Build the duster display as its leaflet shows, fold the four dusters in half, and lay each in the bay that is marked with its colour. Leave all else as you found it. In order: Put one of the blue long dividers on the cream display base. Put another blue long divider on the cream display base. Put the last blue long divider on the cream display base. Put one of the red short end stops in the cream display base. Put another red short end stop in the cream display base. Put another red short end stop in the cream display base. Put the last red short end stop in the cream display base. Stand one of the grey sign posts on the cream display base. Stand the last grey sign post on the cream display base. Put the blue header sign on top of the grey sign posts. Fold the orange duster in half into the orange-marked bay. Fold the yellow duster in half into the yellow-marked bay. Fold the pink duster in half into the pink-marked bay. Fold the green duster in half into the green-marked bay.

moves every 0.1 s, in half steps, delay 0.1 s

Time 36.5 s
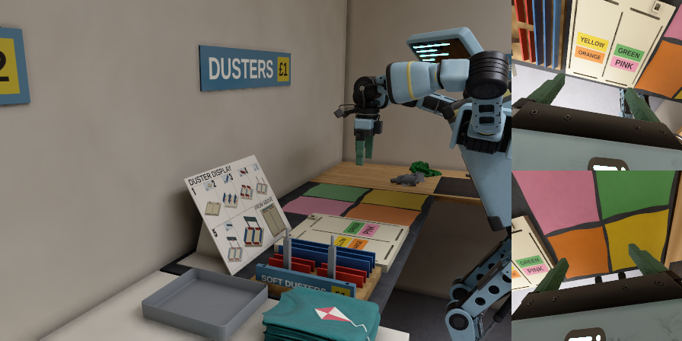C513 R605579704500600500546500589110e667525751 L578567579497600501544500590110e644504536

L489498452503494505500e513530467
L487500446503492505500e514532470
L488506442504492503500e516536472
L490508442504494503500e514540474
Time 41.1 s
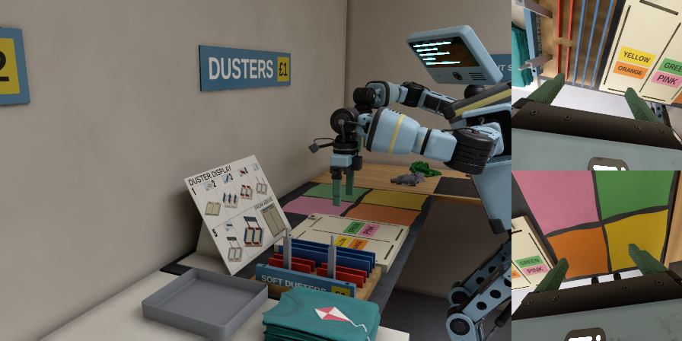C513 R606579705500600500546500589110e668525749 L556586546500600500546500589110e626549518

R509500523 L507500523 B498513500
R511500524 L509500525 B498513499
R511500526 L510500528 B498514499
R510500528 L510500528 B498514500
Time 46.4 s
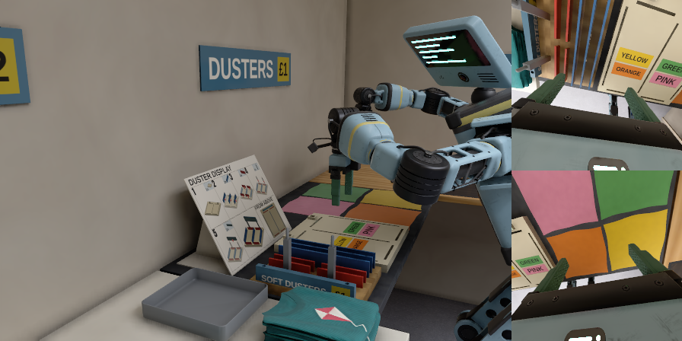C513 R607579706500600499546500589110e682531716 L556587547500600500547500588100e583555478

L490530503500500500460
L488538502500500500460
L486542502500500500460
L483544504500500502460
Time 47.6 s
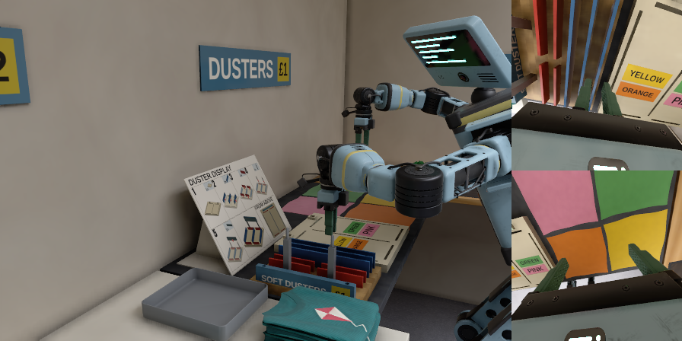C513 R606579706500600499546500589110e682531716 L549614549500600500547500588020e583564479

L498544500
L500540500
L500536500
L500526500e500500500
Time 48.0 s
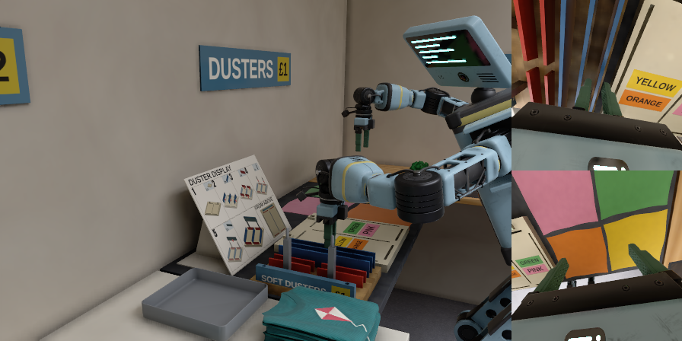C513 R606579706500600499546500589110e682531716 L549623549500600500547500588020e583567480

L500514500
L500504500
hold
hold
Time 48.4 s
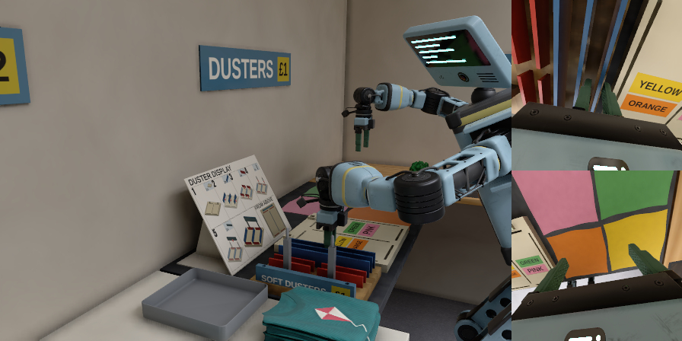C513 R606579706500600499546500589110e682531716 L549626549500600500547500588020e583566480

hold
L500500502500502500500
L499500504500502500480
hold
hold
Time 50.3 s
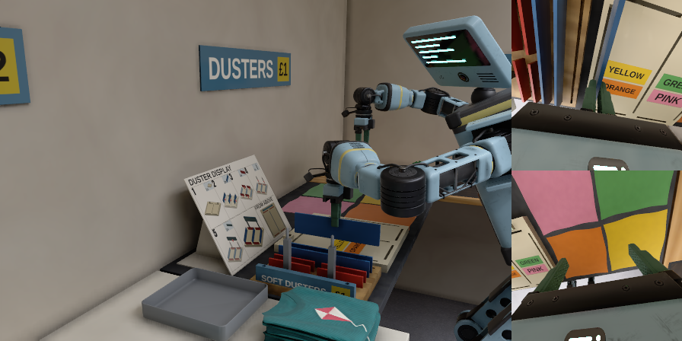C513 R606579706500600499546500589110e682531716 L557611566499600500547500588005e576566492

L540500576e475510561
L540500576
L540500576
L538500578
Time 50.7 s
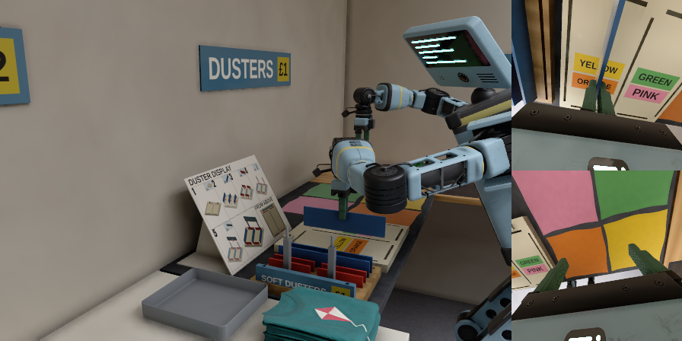C513 R606579706500600500546500589110e682531716 L566611583500600501547499588005e571568506

L538500576
L538500576
L538500576
L540500576e497500578
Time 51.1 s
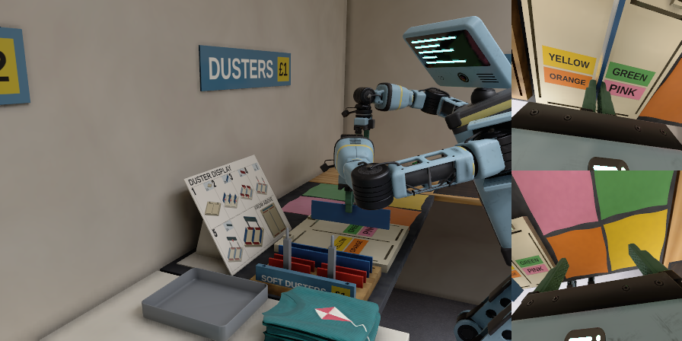C513 R606579706500600500546500589110e682531716 L574611600500600501547499588005e568571524

L540500576
L538498576
L538500576
L538500576
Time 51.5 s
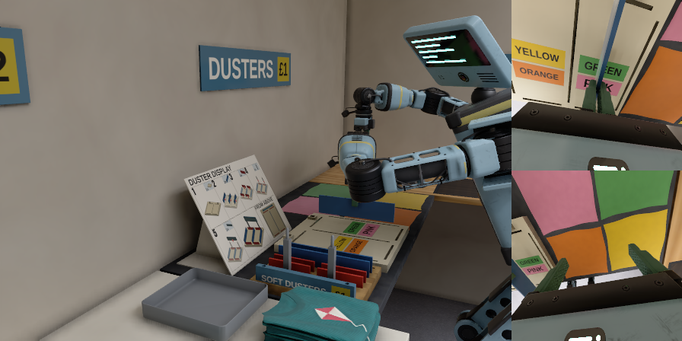C513 R606579706500600499546500589110e682531716 L583611617500600501547499588005e570571542

L538502574
L535506569
L530516559
L521528537
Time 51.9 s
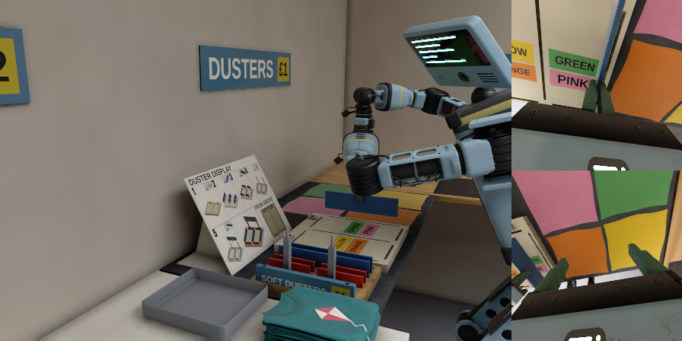C513 R607579706500600499546500589110e682531716 L591613632500600501547499588005e574572557

L509534519e508510515
L503526508
L500516502
hold
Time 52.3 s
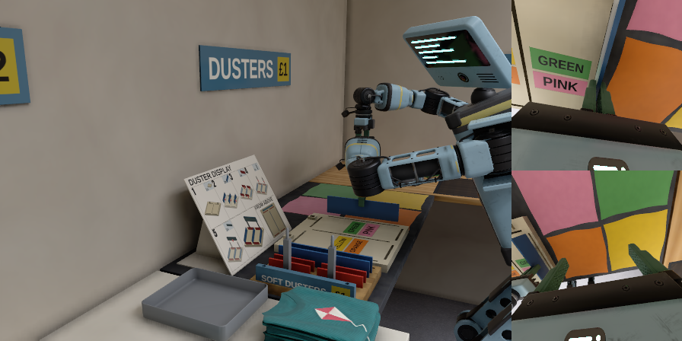C513 R606579706500600499546500589110e682531716 L592619635500600501548499588005e575574559

L500502498
hold
L500500500
hold
L502500500500498502500
L502502500
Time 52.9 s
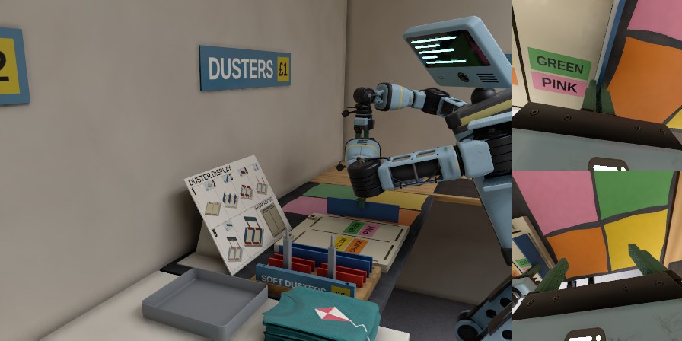C513 R606579706500600499546500589110e682531716 L592619635500600501547499588005e575574559

L502506500
L502508498
L502508498
L502510500
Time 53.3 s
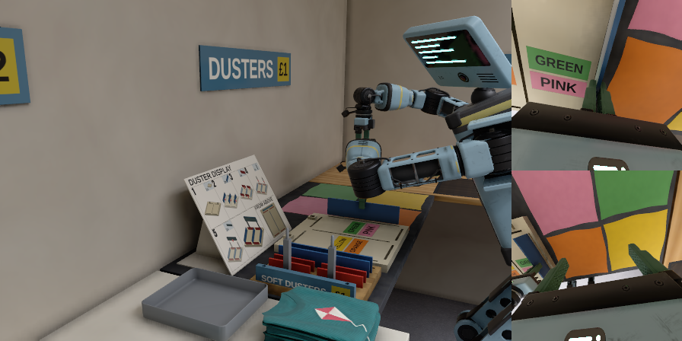C513 R606579706500600499546500589110e682531716 L592620634499600501547499588005e576575559

L500510500498500500500
L500510500
L500508500
L500508500
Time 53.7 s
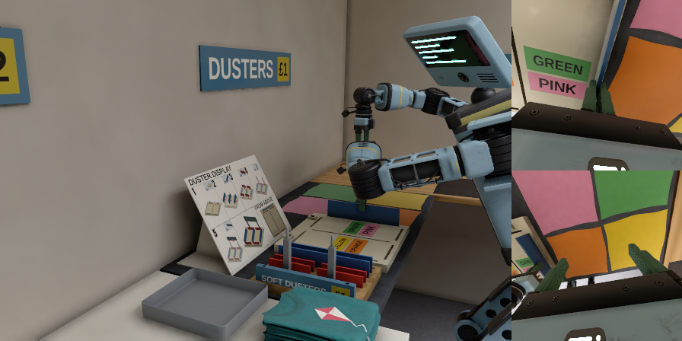C513 R606579706500600499546500589110e682531716 L593623634500600500547500588005e576576559

L500506500
L500506500
hold
hold
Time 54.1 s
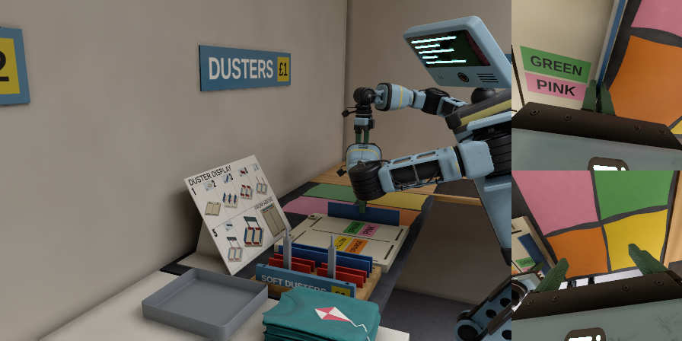C513 R606579706500600499546500589110e682531716 L593624634500600500547500588005e576577559

hold
L500502500
L500506500
L500510500
L500510500
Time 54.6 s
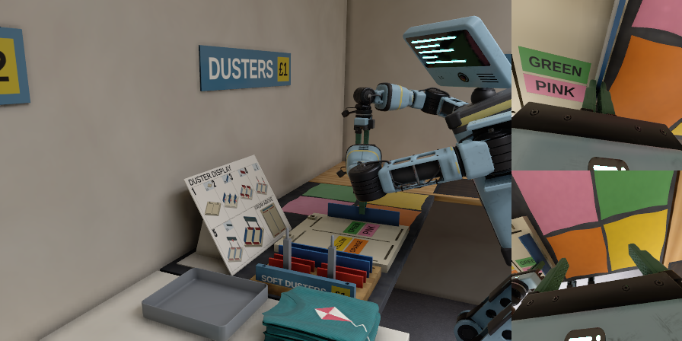C513 R606579706500600499546500589110e682531716 L593625635499600500547500588005e577577559

L500508500
L500506498
L500506498
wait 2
L500510500
L500514500
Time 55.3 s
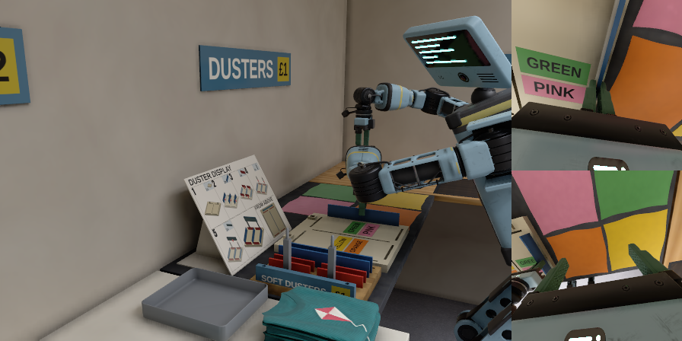C513 R607579706500600499546500589110e682531716 L593626635500600500547500588005e577578559

L500516498
L500520498
L500524498
L500526498
hold
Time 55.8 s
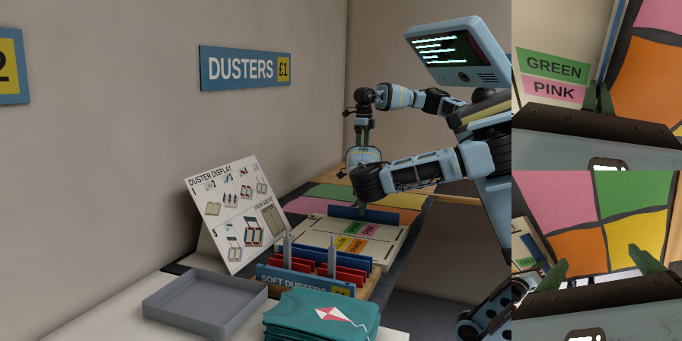C513 R607579705500600500546500589110e682531716 L593626635500600501547500588005e577578559

hold
L500524498
L500522498
L500520498
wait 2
L500516498
L500510498
L500504498
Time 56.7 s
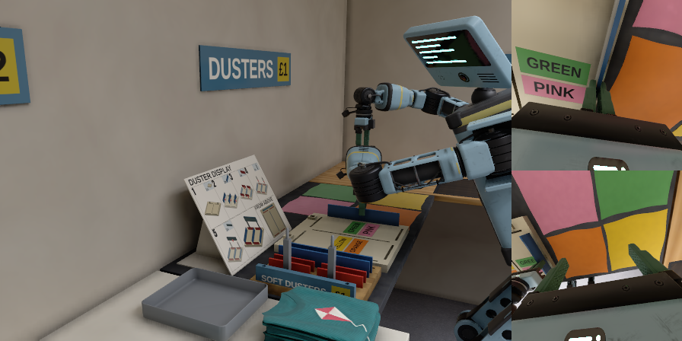C513 R607579706500600499546500589110e682531716 L593626635500600501547500588005e577578559

L500500498
L500496500
L500494500
hold
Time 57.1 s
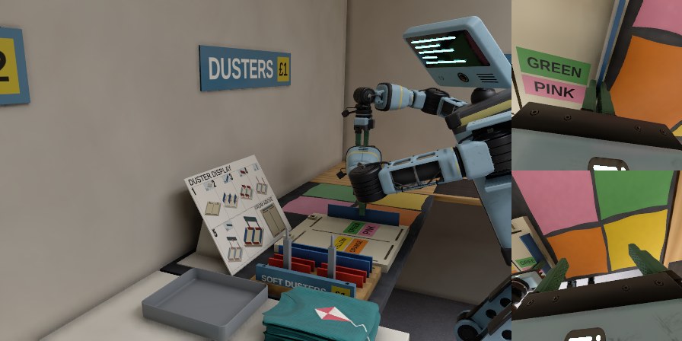C513 R606579706500600499546500589110e682531716 L593626635500600500547500588005e577578559

hold
hold
L500492500
L500484500
L500480500
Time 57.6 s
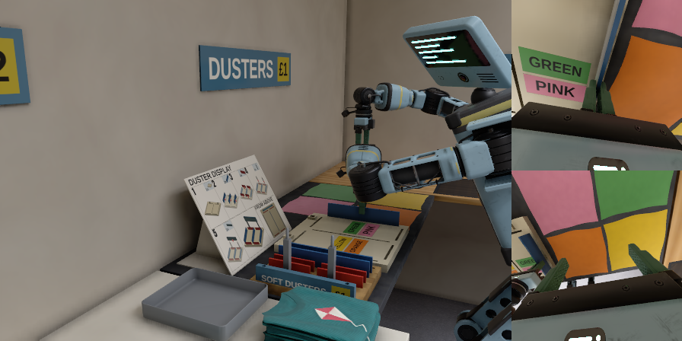C513 R606579706500600499546500589110e682531716 L592624635500600500547500588005e576577559

L500484498
L500496500
L500510500
L500518500
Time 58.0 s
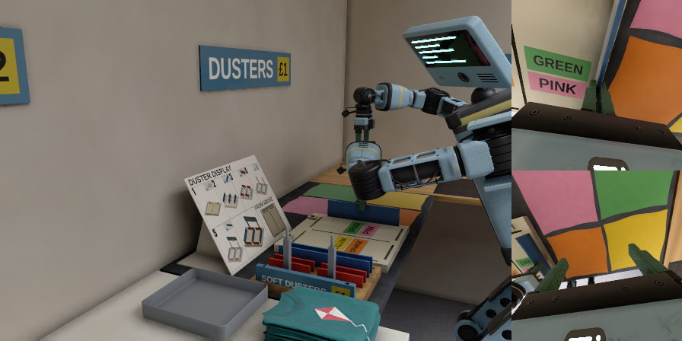C513 R606579706500600499546500589110e682531716 L593623634500600500547500588005e576577559

L500518500e500502498
L500512500
L500506500
L500506500
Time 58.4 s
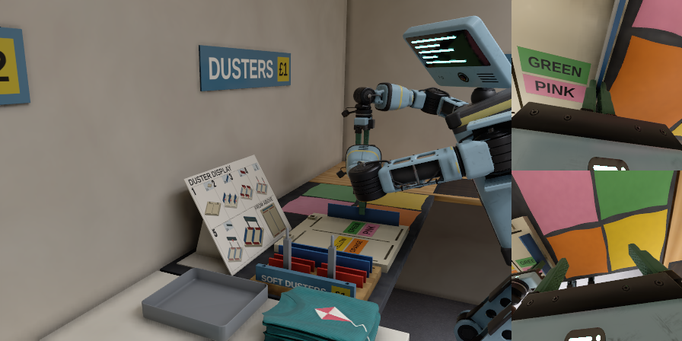C513 R606579706500600499546500589110e682531716 L593626635500600500547500588005e576577559

hold
L500502498
hold
hold
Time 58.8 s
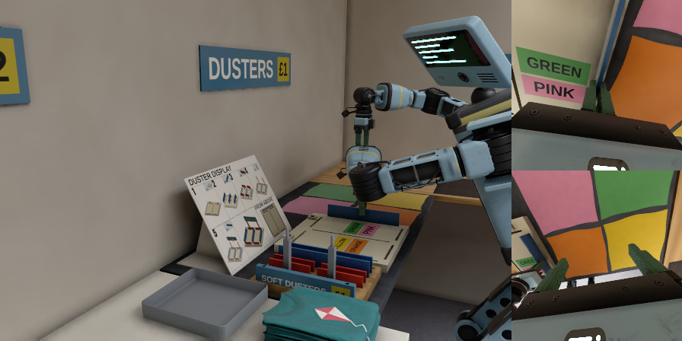C513 R606579706500600499546500589110e682531716 L593626634500600500547500588005e576578559

hold
L500506500
L500512500
L500518500
L500524500
L500528500
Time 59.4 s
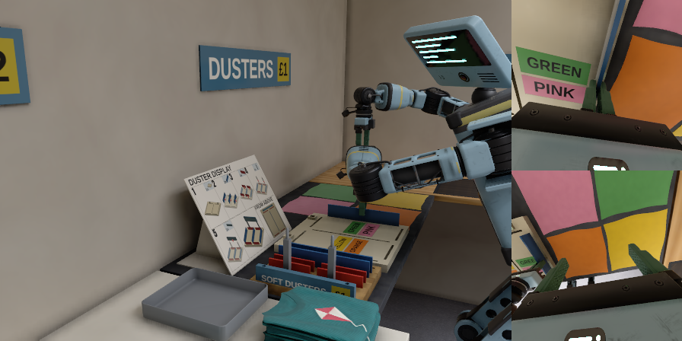C513 R607579705500600500546500589110e682531716 L593626634500600500547500588005e577578559

L500534500
hold
L500534498500500500500
hold
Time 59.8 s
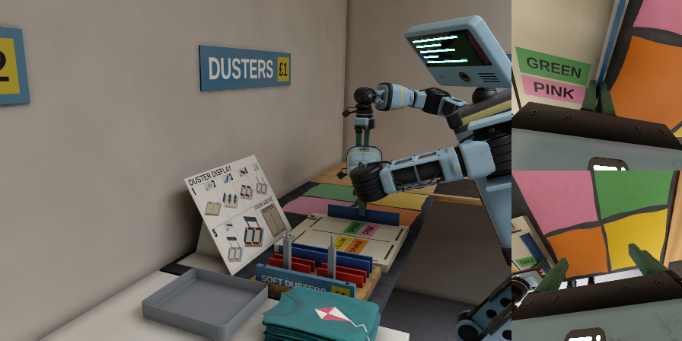C513 R607579705500600500546500589110e682531716 L593626635499600501547500588005e577578559

hold
L500524498
L500518498
L500510500
L500504500
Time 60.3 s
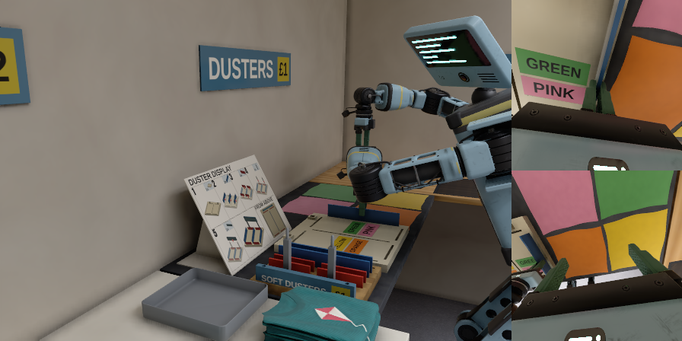C513 R607579706500600499546500589110e682531716 L593626635499600501547500588005e577578559

L500500500
hold
L500498498
hold
L498498500
hold
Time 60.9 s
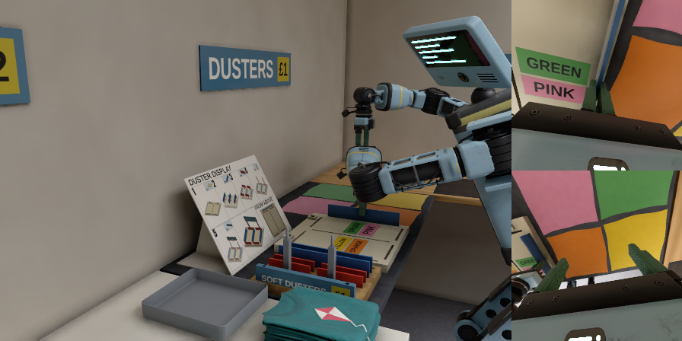C513 R606579706500600499546500589110e682531716 L593626634499600501547500588005e577578559

hold
hold
L500498500
hold
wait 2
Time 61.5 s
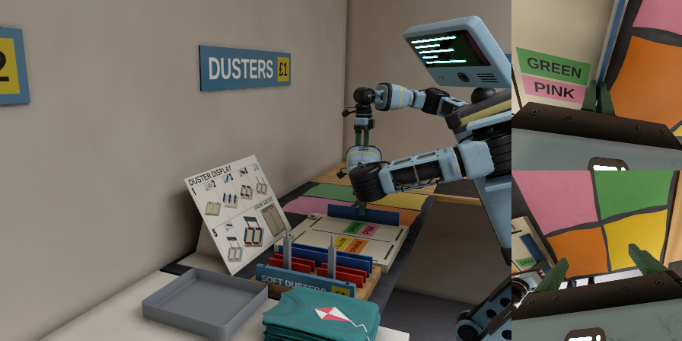C513 R606579706500600499546500589110e682531716 L592626635499600501547500588005e577578559

hold
L500502498
hold
L500502500
L500502500
hold
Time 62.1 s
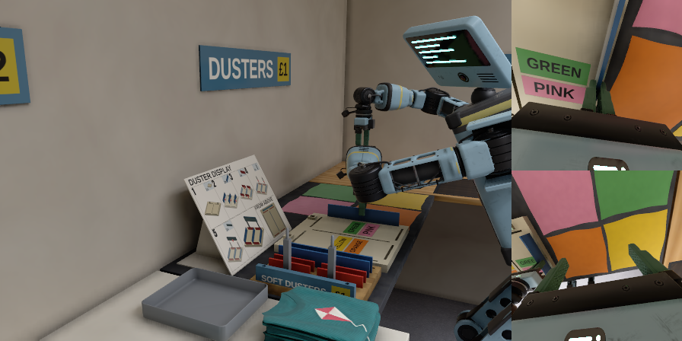C513 R606579706500600499546500589110e682531716 L593626635499600501547500588005e577578559

hold
hold
L500500500500500500515
hold
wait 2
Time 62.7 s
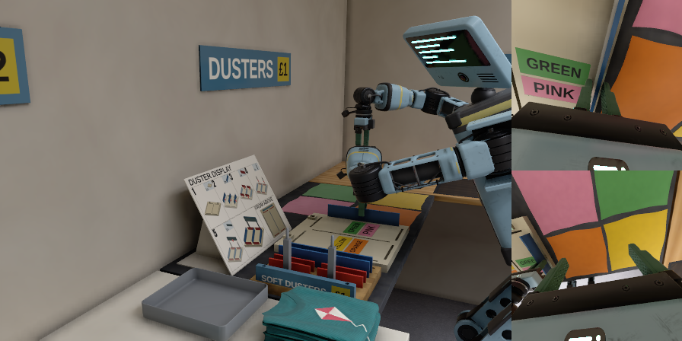C513 R606579706500600499546500589110e682531716 L592626635499600501547500588020e577578559

hold
hold
hold
L500494500
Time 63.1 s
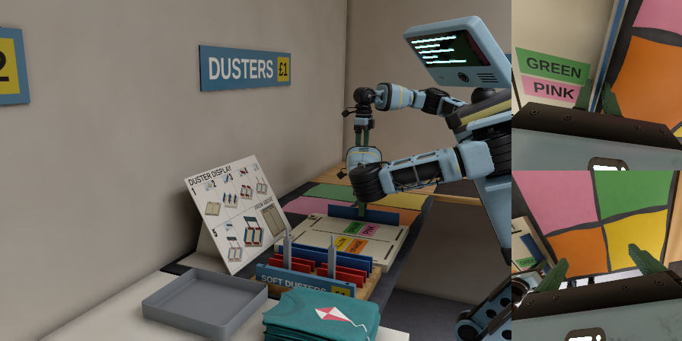C513 R606579706500600499546500589110e682531716 L593626635499600501547500588020e577578559

L500486500
L500472500
L500460498
L495448489
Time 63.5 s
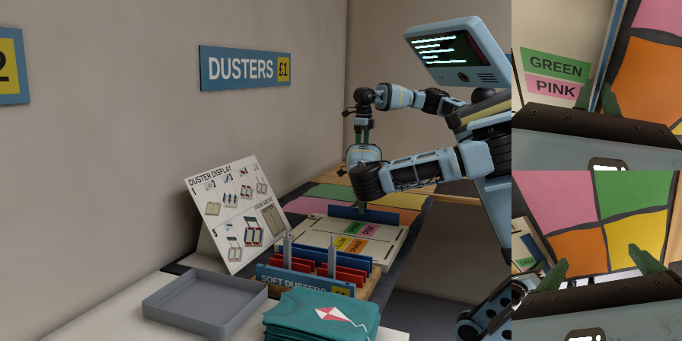C513 R606579706500600499546500589110e682531716 L593622634499600501547500588020e576575559

L487444476e482468481
L474464452
L465486433
L460498422
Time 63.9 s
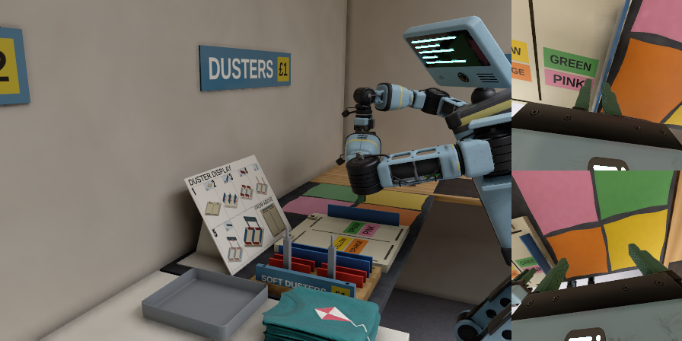C513 R607579706500600499546501589110e682531716 L589613627499600501547500588020e571572550

L459500420
L460502422
L460500422
L460500422e496490417
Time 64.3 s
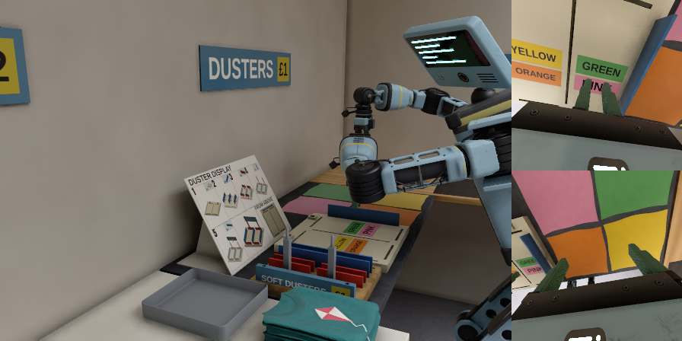C513 R606579706500600499546501589110e682531716 L580613609499600501547500588020e569572531

L460500422
L458500421
L461500420
L461498420500498498500
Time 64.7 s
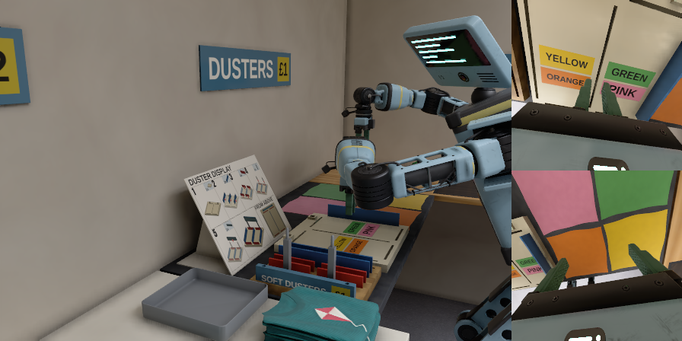C513 R606579706500600499546501589110e682531716 L571613592499600501547500588020e570570513

L460500422
L460500422
L458500421
L458500421e524478433
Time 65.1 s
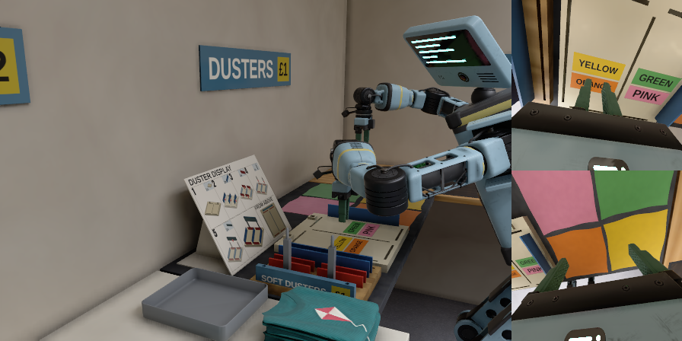C513 R606579706500600499546501589110e682531716 L562612574500600501547499588020e574568496

L461500420
L460498422
L460500422
L460502422
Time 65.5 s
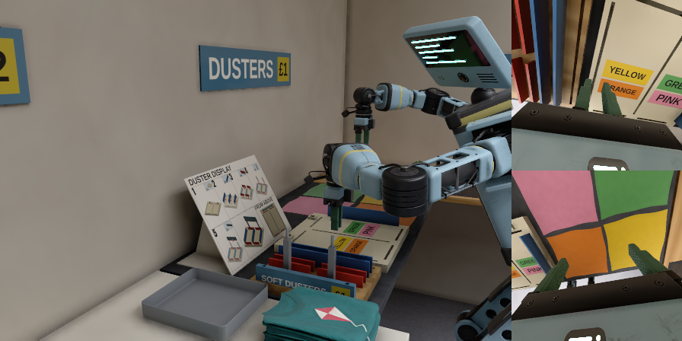C513 R606579706500600499546501589110e682531716 L553612557500600501547499588020e581564483

L462506424
L472528444
L482550467
L492554487
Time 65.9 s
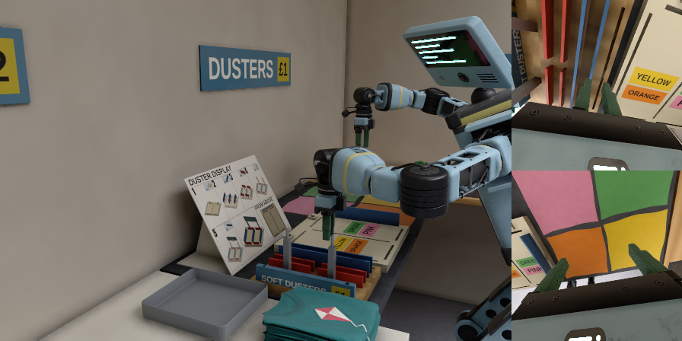C513 R607579706500600499546501589110e682531716 L546617543500600501547499588020e586563476

L499546496
L502532500
L500520500
hold
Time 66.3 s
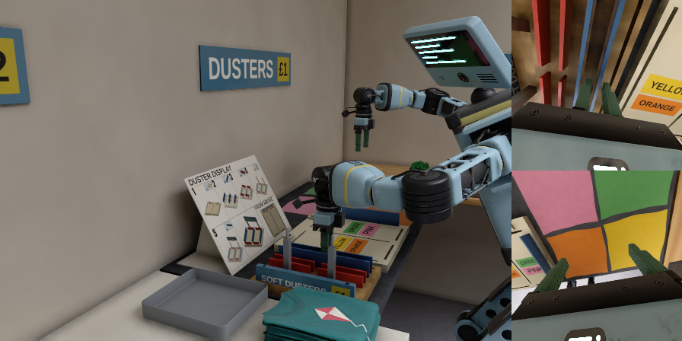C513 R606579706500600499546500589110e682531716 L545625542500600501547499588020e586565476

hold
hold
hold
L500502502500502500500
L497502504498502500480
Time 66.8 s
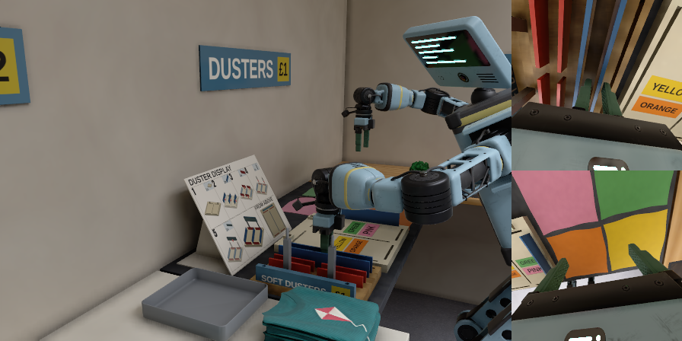C513 R606579706500600499546500589110e682531716 L545626542500600501547499588020e586565476

hold
hold
hold
hold
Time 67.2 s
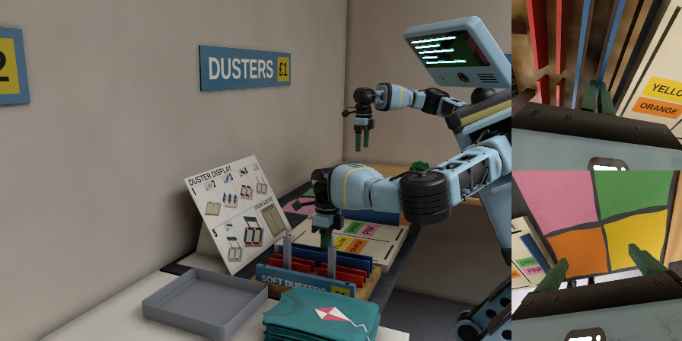C513 R606579706500600499546500589110e682531716 L545626542500600500547500588005e585566477

hold
L500494500
L500486500
L500472500
L502460502e498482498
L508452515
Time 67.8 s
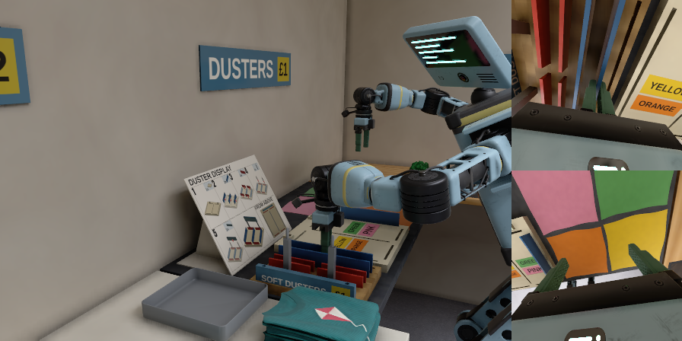C513 R606579706500600499546500589110e682531716 L545622542500600500547500588005e585564476

L516450532
L527468554
L534488571
L540500578
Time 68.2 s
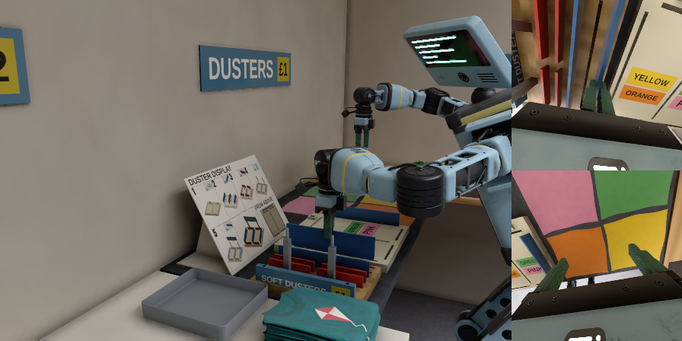C513 R606579706500600499546500589110e682531716 L550614551500600500547500588005e581564482

L540500578
L540500576
L540500576e474510559
L540500578e475508563
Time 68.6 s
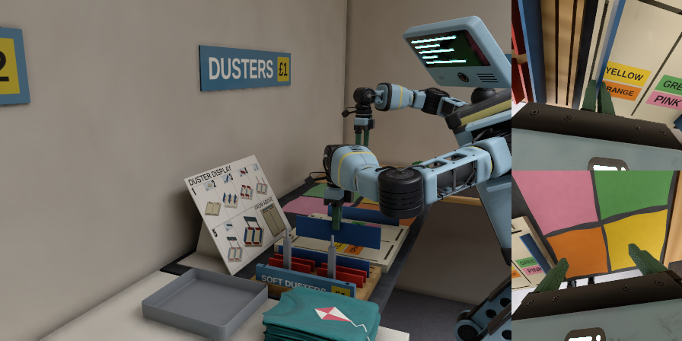C513 R606579706500600499546500589110e682531716 L558614568500600500547500588005e575567495

L540500578e476512567
L540500576e480514570
L540500576e484512572
L538500572e488510571
